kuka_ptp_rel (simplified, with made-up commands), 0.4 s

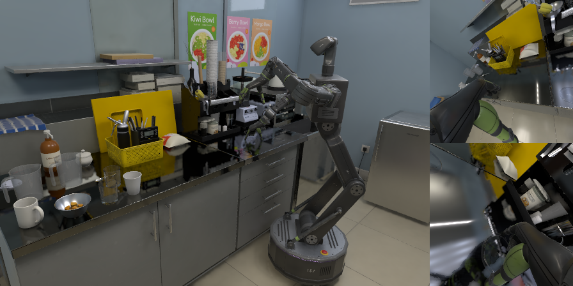R joints 39 64 -77 115 16 -56 68, 421 -287 11, 1 -11 -99, 100 6 0, 72, tips 15 -12 123, 15 106 123, 6 43 74, -10 40 66, -22 39 60. L joints 108 62 -78 125 80 -91 62, 427 227 391, 0 0 -100, -100 0 0, 96, tips 15 12 123, 21 -106 124, 4 -106 125, -13 -107 122, -28 -104 102. Torso joints 479. Base. Camera 371 1801 707, 15 -93 -33, -99 -17 2

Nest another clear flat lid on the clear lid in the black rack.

R: PTP_REL {A1 0.28, A2 0.02, A3 0.09, A4 0.08, A5 0.43, A6 -0.16, A7 -0.28}
R: GRIP(45.9)
R: SET_thumb({thumb_x -0.5, thumb_y 12.2, thumb_z 2.8})
R: SET_index({index_x -0.2, index_y -11.6, index_z 3.1})
R: SET_middle({middle_x 0.0, middle_y 0.0, middle_z -3.1})
R: SET_ring({ring_x 0.1, ring_y -0.4, ring_z -2.7})
R: SET_little({little_x 0.3, little_y -0.2, little_z -2.4})
L: PTP_REL {A1 -0.03, A2 -0.05, A3 -0.02, A4 -0.08, A5 -0.03, A6 0.02, A7 -0.03}
